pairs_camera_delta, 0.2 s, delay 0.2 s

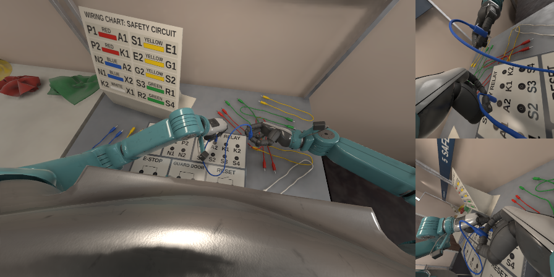R 131 1 460, -93 33 -17, -35 -60 72, 1, tips 18 34 106, 19 56 107, 6 45 63. L 30 -6 555, -2 38 92, -81 54 -24, 0, tips 17 -40 106, 19 -57 108, 6 -44 64. Base. Camera 1425, 0 -44 -90

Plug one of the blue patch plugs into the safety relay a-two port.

R: position x=-1 y=+0 z=+0 rotation rx=+0.0 ry=+0.0 rz=-0.1 grip=-1 thumb thumb_x=+1 thumb_y=+7 thumb_z=-3 index index_x=+1 index_y=-7 index_z=-4 middle middle_x=+0 middle_y=+0 middle_z=+0 | L: position x=+0 y=+0 z=+1 grip=+1 thumb thumb_x=+0 thumb_y=-4 thumb_z=-2 index index_x=+1 index_y=+4 index_z=-2 middle middle_x=+0 middle_y=+0 middle_z=+0 | base forward=+0 left=+0 turn_left=+0.0
